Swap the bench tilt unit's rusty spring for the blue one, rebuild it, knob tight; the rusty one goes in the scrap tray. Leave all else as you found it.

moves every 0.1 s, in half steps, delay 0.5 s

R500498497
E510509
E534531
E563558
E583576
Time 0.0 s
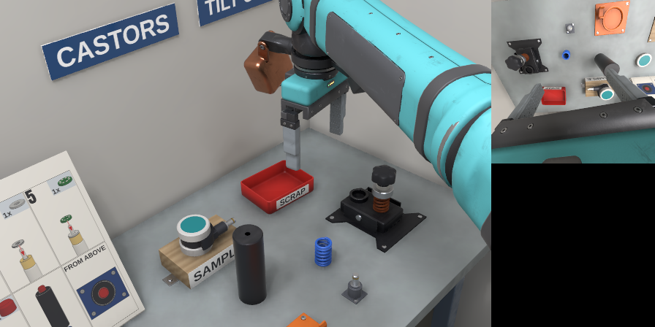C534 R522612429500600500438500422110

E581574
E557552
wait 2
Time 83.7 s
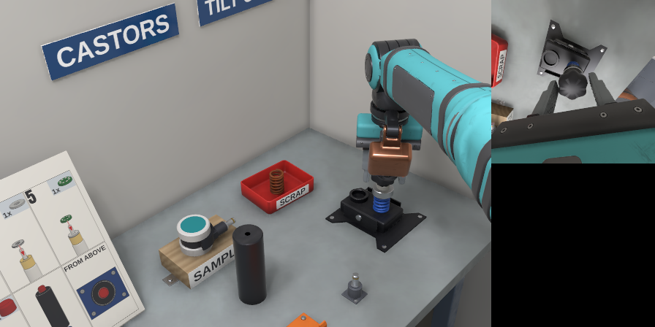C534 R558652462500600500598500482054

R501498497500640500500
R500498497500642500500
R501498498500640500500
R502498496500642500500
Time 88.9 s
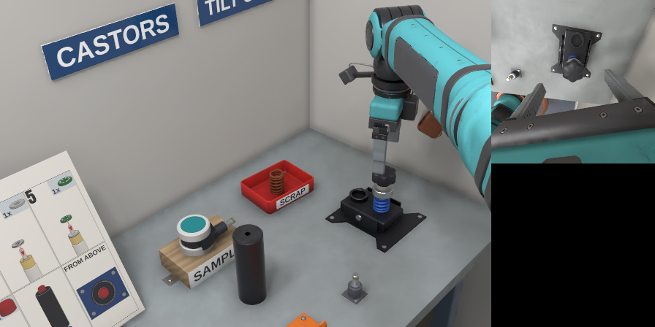C534 R558636462500600499542500591109

hold
hold
hold
hold
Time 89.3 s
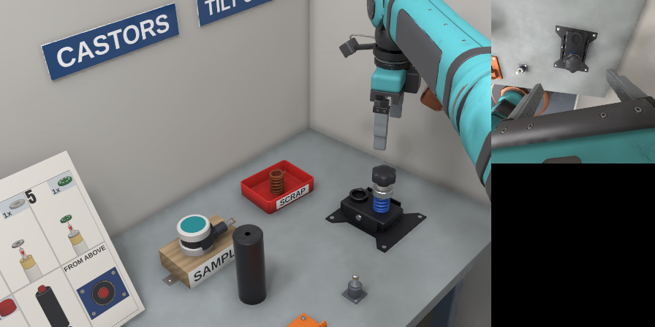C534 R558625462500600499542501591110

hold
hold
hold
hold
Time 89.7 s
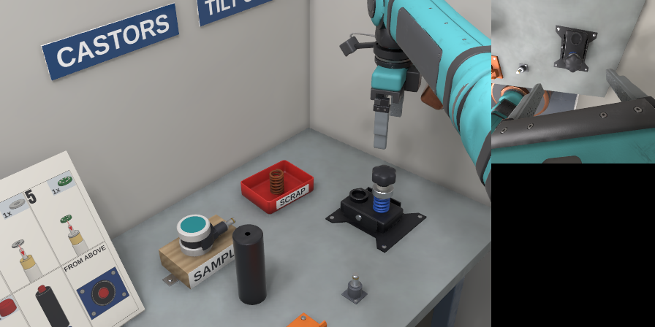C534 R558625462500600499542501591110

hold
hold
hold
hold
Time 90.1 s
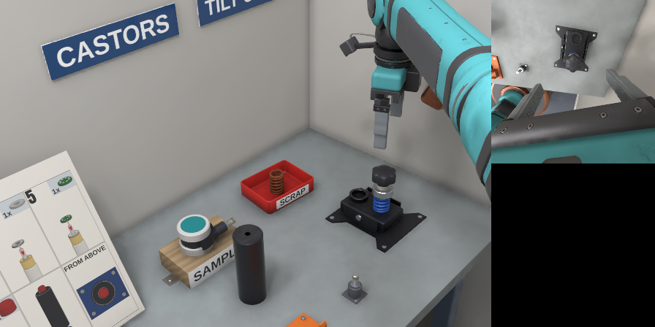C534 R558625462500600499542501591110

done
